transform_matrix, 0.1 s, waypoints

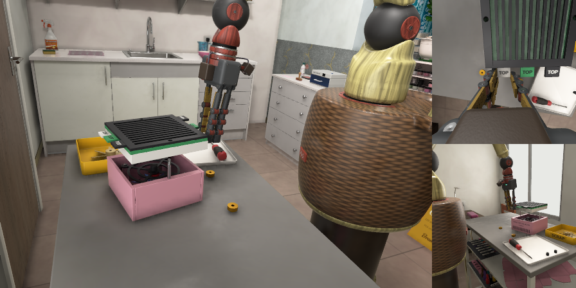R 498 135 177, 12 7 -99, 56 -83 1, 30. Camera 510 848 434, -4 -93 -37, -100 2 7
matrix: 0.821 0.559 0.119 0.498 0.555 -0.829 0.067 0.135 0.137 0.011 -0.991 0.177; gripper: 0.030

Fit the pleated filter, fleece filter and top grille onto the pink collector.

matrix: 0.821 0.558 0.124 0.502 0.555 -0.830 0.056 0.129 0.134 0.022 -0.991 0.171; gripper: 0.022
